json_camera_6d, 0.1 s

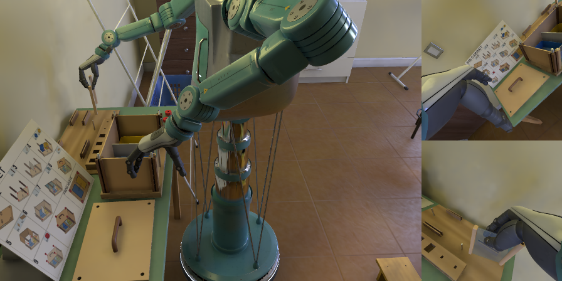R -514 -230 1525, 6 98 17, -99 8 -10, 0, tips 15 39 124, 24 51 125, 6 53 124. L -127 75 867, 1 82 57, 100 3 -5, 96, tips 15 12 123, 21 -106 124, 4 -106 125. Base. Camera 1597, -1 -82 -57
{"right": {"position": [-0.514, -0.230, 1.525], "rotation": [0.115, 0.166, -0.979, -0.992, 0.076, -0.103], "gripper": 0.000, "thumb": [0.015, 0.039, 0.124], "index": [0.024, 0.051, 0.125], "middle": [0.006, 0.053, 0.124]}, "left": {"position": [-0.127, 0.075, 0.867], "rotation": [0.060, -0.565, 0.823, 0.998, 0.028, -0.054], "gripper": 0.096, "thumb": [0.015, 0.012, 0.123], "index": [0.021, -0.106, 0.124], "middle": [0.004, -0.106, 0.125]}, "base": [0.000, 0.000, 0.000]}

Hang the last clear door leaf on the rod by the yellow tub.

{"right": {"position": [-0.514, -0.230, 1.525], "rotation": [0.115, 0.166, -0.979, -0.992, 0.075, -0.104], "gripper": 0.000, "thumb": [0.017, 0.054, 0.118], "index": [0.021, 0.043, 0.122], "middle": [0.006, 0.047, 0.121]}, "left": {"position": [-0.127, 0.075, 0.867], "rotation": [0.060, -0.565, 0.823, 0.998, 0.028, -0.054], "gripper": 0.096, "thumb": [0.015, 0.012, 0.123], "index": [0.021, -0.106, 0.124], "middle": [0.004, -0.106, 0.125]}, "base": [-0.012, 0.001, 0.000]}
